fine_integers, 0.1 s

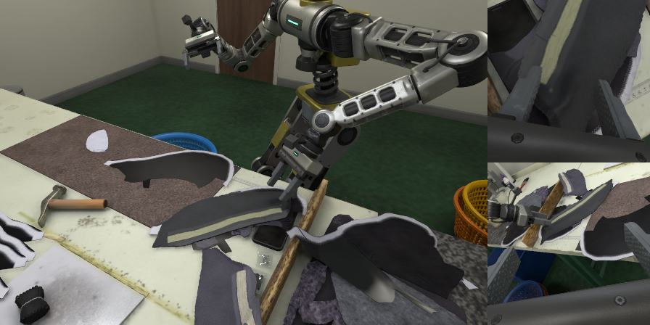R 407 -52 1024, 13 95 -29, 92 -23 -32, 110. L 309 415 813, 57 8 -81, 13 -99 0, 55. Camera 567 938 1314, -24 -77 -59, -96 29 1
40652,-5191,102416,-16892,-10276,-9251,11000,30936,41536,81322,-29454,-1909,-9399,5531

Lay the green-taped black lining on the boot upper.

40658,-5194,102412,-16891,-10275,-9250,11000,32926,41721,85190,-29123,-2280,-10013,5531
